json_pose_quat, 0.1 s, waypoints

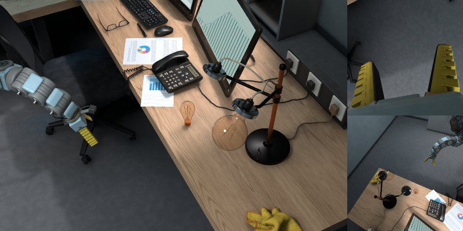R 560 -90 141, 41 -5 -91, -12 -99 0, 92. Base. Camera 372 -1333 1541, 27 62 -73, 91 -42 -3
{"arm": {"position": [0.560, -0.090, 0.141], "rotation": [0.012, 0.976, -0.059, 0.208], "gripper": 0.092}, "base": [0.000, 0.000, 0.000]}

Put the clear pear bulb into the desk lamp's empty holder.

{"arm": {"position": [0.562, -0.090, 0.141]}, "base": [0.090, 0.001, -0.003]}
